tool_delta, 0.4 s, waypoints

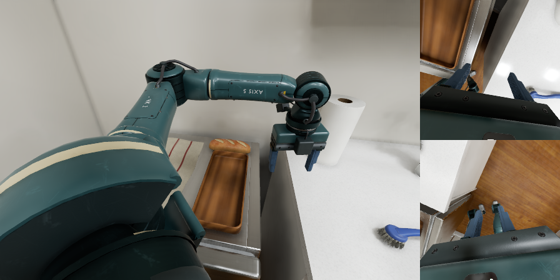R 343 306 -34, 8 100 5, 50 0 -86, 35. L 212 335 375, 6 100 5, 100 -6 -3, 84. Base. Head 58 34. Camera 1372, 0 56 83, 100 0 0

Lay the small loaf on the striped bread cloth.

R526466535500501500500 L602452525498505446500 B500500500 E499500
